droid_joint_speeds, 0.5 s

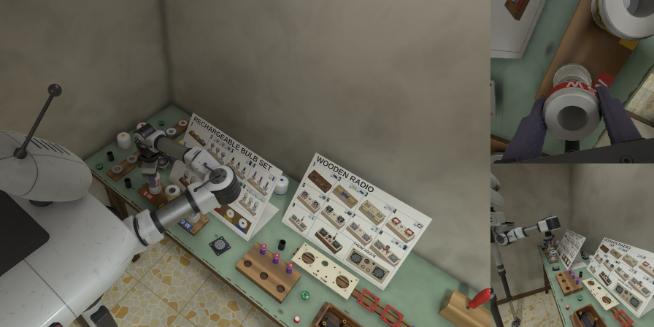R joints 32 107 -92 124 -76 79 141, 581 204 84, 0 0 -100, -77 -64 0, 49. Torso joints 632. Base. Camera 35 -566 1199, 56 37 -74, 62 -78 7

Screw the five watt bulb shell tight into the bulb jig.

[0.00, 0.00, 0.00, 0.01, -0.01, 0.00, 0.01, 0.46, 0.000, 0.000, 0.000, 0.000]
